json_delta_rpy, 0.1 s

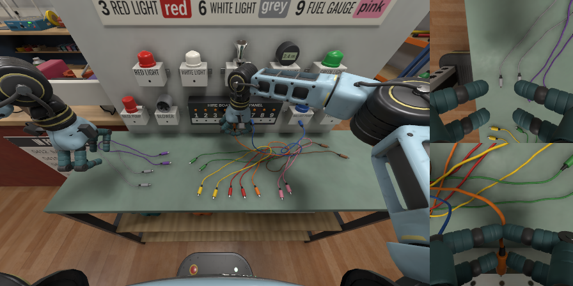R 538 -78 106, 3 0 -100, -1 100 0, 0, tips 19 -5 108, 19 7 108, -19 12 108, -19 -11 107. L 369 327 172, 0 -1 -100, 100 1 0, 25, tips 19 20 109, 19 -21 109, -19 -21 109, -19 21 109. Base. Head 0 48. Camera 132 1 504, 67 0 -75, 0 -100 0

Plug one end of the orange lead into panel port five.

{"right": {"position": {"x": 5.3, "y": -0.1, "z": -1.1}, "rotation": {"roll": 0.0, "pitch": -0.1, "yaw": 0.7}, "index": {"index_x": 0.0, "index_y": -1.2, "index_z": 0.0}}}
